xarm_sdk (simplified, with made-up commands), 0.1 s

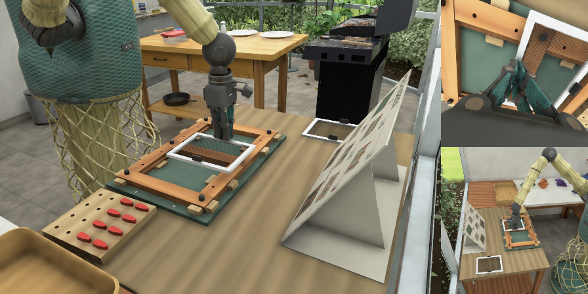R 737 -218 86, 0 0 -100, -2 -100 0, 3. Base. Camera 1162 -937 493, -46 75 -48, 87 49 -5
arm.set_servo_cartesian([736.9, -218.3, 85.8, 179.7, 0.1, -1.4])
arm.set_gripper_position(25)
base.move(0.0, 0.0, 0.0)

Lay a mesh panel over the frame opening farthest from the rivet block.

arm.set_servo_cartesian([716.5, -158.3, 85.6, 180.0, 0.3, -1.3])
arm.set_gripper_position(2)
base.move(0.0, 0.1, 0.0)
